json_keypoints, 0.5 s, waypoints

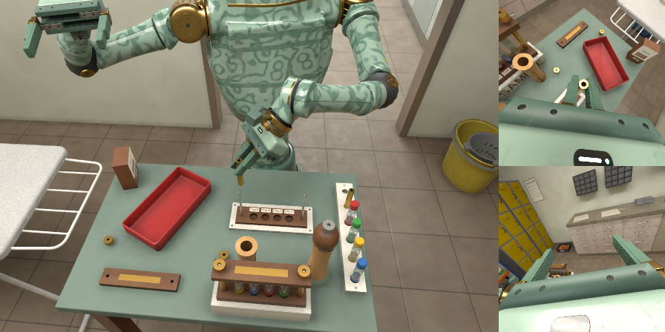R 414 -446 510, 99 -1 -13, -1 -100 -2, 110. L 492 -171 215, 18 -68 -71, -96 -26 1, 14. Base. Camera 1015 -212 808, -66 9 -75, 16 99 -3
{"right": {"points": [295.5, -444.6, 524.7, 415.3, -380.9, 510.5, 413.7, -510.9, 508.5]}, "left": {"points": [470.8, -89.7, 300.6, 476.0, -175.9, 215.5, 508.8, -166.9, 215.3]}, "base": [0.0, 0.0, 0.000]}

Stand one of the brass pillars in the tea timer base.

{"right": {"points": [295.5, -444.0, 524.8, 415.3, -380.2, 510.8, 413.7, -510.1, 508.8]}, "left": {"points": [471.3, -92.8, 287.4, 479.8, -178.7, 202.8, 506.9, -171.4, 202.9]}, "base": [0.0, -0.1, 0.000]}
